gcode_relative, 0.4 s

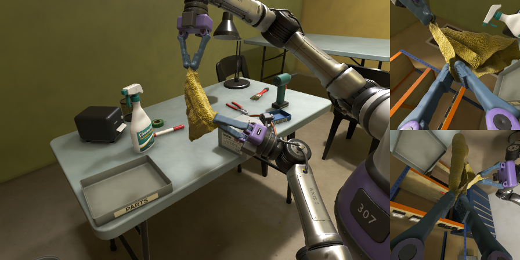R 542 -287 378, 19 40 -90, -86 51 4, 2. L 487 -202 244, 83 -42 37, 3 -64 -77, 1. Camera 582 389 548, -5 -88 -48, -99 9 -7

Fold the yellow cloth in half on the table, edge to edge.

T1 G91 G1 X15.4 Y-52.8 Z-19.0 A-0.5 B0.0 C2.8 S0.0
T2 G91 G1 X0.2 Y-30.8 Z3.2 A-6.6 B11.9 C-10.4 S0.3
